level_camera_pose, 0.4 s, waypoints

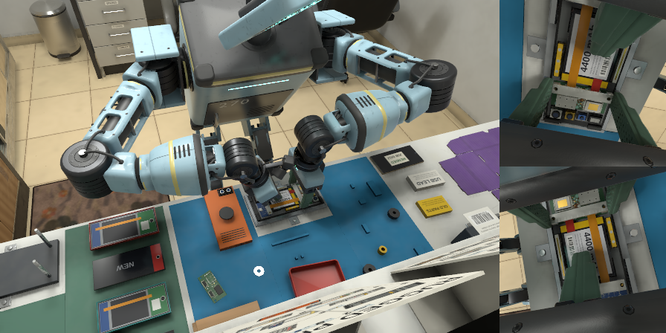R 99 738 517, 47 86 16, 32 0 -95, 0. L 159 738 531, -1 100 0, -31 -1 95, 70. Base. Camera 770, 3 77 64, 100 -4 0
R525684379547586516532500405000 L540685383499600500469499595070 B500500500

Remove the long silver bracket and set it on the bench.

R526687380547587517532501405001 L540682383499600500469499595060
